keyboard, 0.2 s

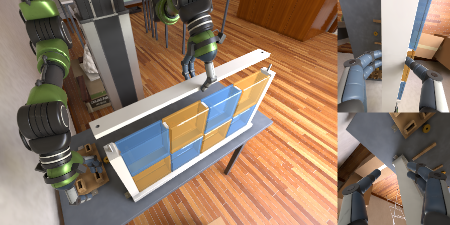R -242 499 182, 15 98 8, 3 -9 100, 58, tips 0 -38 145, 12 37 147, -12 37 147. L 77 327 421, -2 100 1, 54 1 -84, 44, tips 0 30 145, 12 -31 146, -12 -31 146. Base. Camera 706, -2 74 67, 100 3 0

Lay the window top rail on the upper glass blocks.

R> a12 f28 w36 k1 q4 j3 L> d12 f3 s16 x15
